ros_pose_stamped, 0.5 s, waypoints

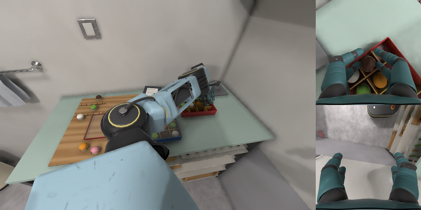R 484 -204 244, 0 0 -100, 0 100 0, 112, tips 19 -66 131, 19 66 131, -19 66 131, -19 -66 131. L 591 481 52, 35 -42 -84, -77 -63 0, 21, tips 19 19 129, 19 -18 129, -19 -25 131, -19 25 131. Base. Head 70 44. Camera 83 78 559, 25 67 -70, 94 -35 0
right_pose: {position: {x: 0.4839, y: -0.2041, z: 0.2436}, orientation: {x: 0.000, y: -1.000, z: 0.000, w: 0.001}}
right_gripper: {position: 0.1117}
right_thumb: {thumb_x: 0.0186, thumb_y: -0.0658, thumb_z: 0.1312}
right_index: {index_x: 0.0186, index_y: 0.0657, index_z: 0.1312}
right_middle: {middle_x: -0.0186, middle_y: 0.0657, middle_z: 0.1312}
right_ring: {ring_x: -0.0186, ring_y: -0.0657, ring_z: 0.1312}
left_pose: {position: {x: 0.5915, y: 0.4809, z: 0.0518}, orientation: {x: 0.867, y: -0.411, z: 0.256, w: 0.120}}
left_gripper: {position: 0.0211}
left_thumb: {thumb_x: 0.0186, thumb_y: 0.0192, thumb_z: 0.1293}
left_index: {index_x: 0.0186, index_y: -0.0181, index_z: 0.1290}
left_middle: {middle_x: -0.0186, middle_y: -0.0252, middle_z: 0.1307}
left_ring: {ring_x: -0.0186, ring_y: 0.0251, ring_z: 0.1310}
base: {forward: 0.0000, left: 0.0000, turn_left: 0.000}
head: {pan: 1.215, tilt: 0.771}

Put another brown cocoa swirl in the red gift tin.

right_pose: {position: {x: 0.4839, y: -0.2042, z: 0.2439}, orientation: {x: 0.000, y: -1.000, z: 0.000, w: 0.001}}
left_pose: {position: {x: 0.5915, y: 0.4809, z: 0.0518}, orientation: {x: 0.867, y: -0.409, z: 0.257, w: 0.119}}
left_gripper: {position: 0.0421}
left_thumb: {thumb_x: 0.0186, thumb_y: 0.0293, thumb_z: 0.1315}
left_index: {index_x: 0.0186, index_y: -0.0290, index_z: 0.1312}
left_middle: {middle_x: -0.0186, middle_y: -0.0308, middle_z: 0.1307}
left_ring: {ring_x: -0.0186, ring_y: 0.0295, ring_z: 0.1310}
base: {forward: 0.0001, left: 0.0000, turn_left: 0.000}
head: {pan: 1.212, tilt: 0.771}
